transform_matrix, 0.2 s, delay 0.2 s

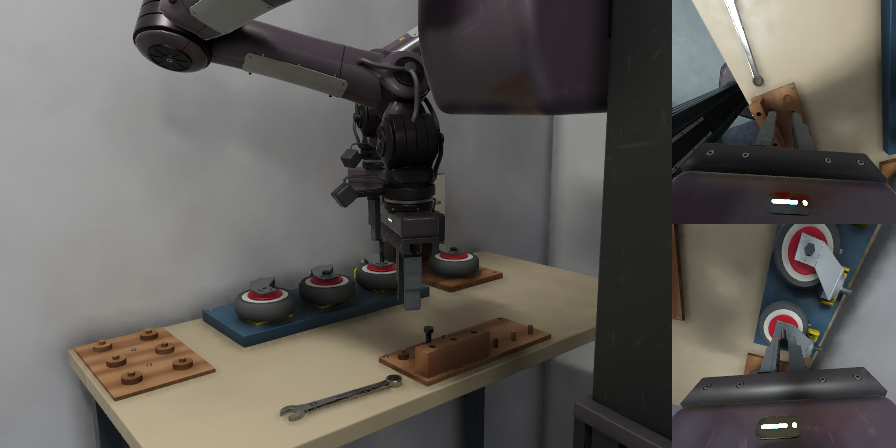R 510 -40 958, 0 0 -100, 86 52 0, 11. L 235 76 937, 0 0 -100, 96 -28 0, 22. Base. Camera -447 506 1202, 88 -42 -20, -44 -90 -3
right matrix: -0.518 0.855 0.000 0.510 0.855 0.518 0.001 -0.040 0.001 0.000 -1.000 0.958; gripper: 0.011
left matrix: 0.281 0.960 0.001 0.235 0.960 -0.281 0.001 0.076 0.001 0.001 -1.000 0.937; gripper: 0.022
base: 0.000 0.000 0.000

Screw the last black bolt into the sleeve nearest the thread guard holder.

right matrix: -0.518 0.855 0.000 0.510 0.855 0.518 0.001 -0.041 0.001 0.000 -1.000 0.958; gripper: 0.000
left matrix: 0.107 0.994 0.000 0.208 0.994 -0.107 0.002 0.062 0.002 0.000 -1.000 0.927
